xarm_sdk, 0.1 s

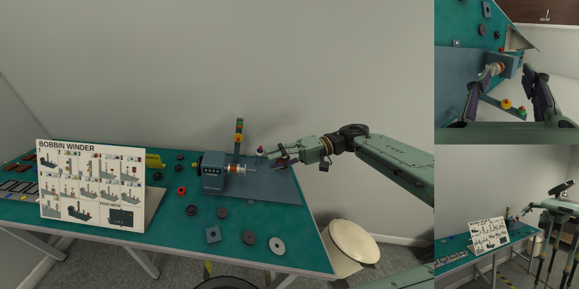R 648 -131 210, -10 91 -40, -15 39 91, 62. Base. Camera 242 12 553, 80 11 -58, 14 -99 0
arm.set_servo_cartesian([648.0, -131.0, 210.0, 113.9, 5.7, -170.9])
arm.set_gripper_position(441)
base.move(0.0, 0.0, 0.0)

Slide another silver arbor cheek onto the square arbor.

arm.set_servo_cartesian([667.6, -111.4, 222.2, 122.6, 6.8, -167.0])
base.move(0.0, 0.2, 0.0)
